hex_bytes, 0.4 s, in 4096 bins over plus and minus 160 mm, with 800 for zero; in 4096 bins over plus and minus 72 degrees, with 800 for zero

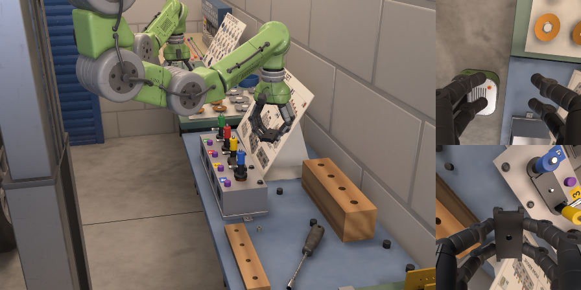R 136 490 1177, 0 100 1, -91 0 40, 30, tips 19 -22 146, 18 24 146, -18 23 146, -18 -22 146. L -152 484 1639, 0 100 0, 96 0 27, 56, tips 18 36 147, 18 -36 147, -18 -36 147, -18 36 147. Base. Camera 682, -1 41 91, 100 2 0

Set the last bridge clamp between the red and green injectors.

6D9A055488078036C0E178008008008008008008008008008008008008008008008008008008F9800800800800800800800800800800800800800800800
